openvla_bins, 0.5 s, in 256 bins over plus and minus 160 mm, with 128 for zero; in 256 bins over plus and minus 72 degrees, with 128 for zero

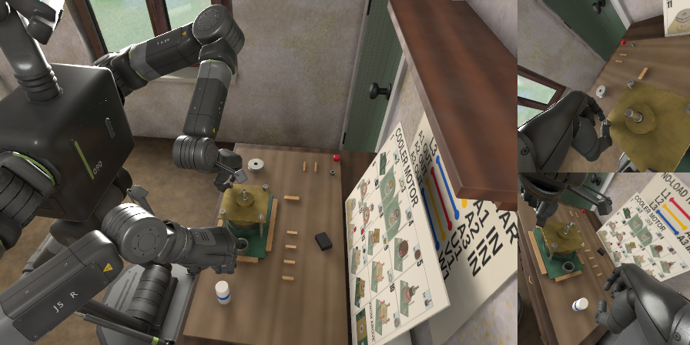R -84 180 647, 3 71 70, 89 -33 30, 9, tips 17 30 106, 18 65 108, 6 43 74, -10 40 66, -21 39 59. L -79 32 881, -7 66 74, -50 62 -60, 1, tips 18 -34 107, 18 -58 109, 6 -44 65, -10 -41 58, -22 -40 52. Base. Camera 744, -3 -71 -70

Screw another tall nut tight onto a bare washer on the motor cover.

128 128 128 128 128 128 24 128 128 128 128 128 128 128 128 128 128 128 128 128 128 128 131 127 129 131 185 184 0 128 128 128 128 128 128 128 127 127 128 127 127 127 127 127 128 128 128
